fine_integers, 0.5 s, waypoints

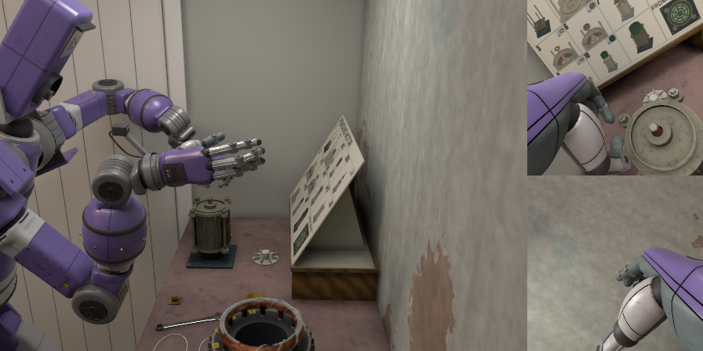R 545 -237 490, 83 53 17, 52 -85 10, 96, tips 15 -12 123, 21 106 124, 4 106 125, -13 107 122. L 489 271 199, -1 0 -100, -100 0 1, 11, tips 18 -29 106, 17 -66 108, 6 -44 72, -10 -41 64. Base. Camera 525 -1099 747, 7 93 -35, 100 -8 0
54465,-23690,48954,-17190,-5916,-21109,9600,1498,-1206,12306,2110,10566,12423,397,10633,12532,-1253,10670,12162,48948,27140,19949,22200,-22158,-147,1123,1807,-2866,10619,1730,-6574,10831,624,-4405,7214,-996,-4126,6357,0,0,0

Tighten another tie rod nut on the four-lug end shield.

54477,-23737,48914,-17167,-5940,-21135,9600,1492,-1200,12307,2112,10562,12425,393,10631,12533,-1256,10666,12164,52913,26691,17433,17350,-26243,-10,1028,1837,-2827,10660,1732,-6456,10731,623,-4379,7389,-1000,-4110,6490,3,0,-1
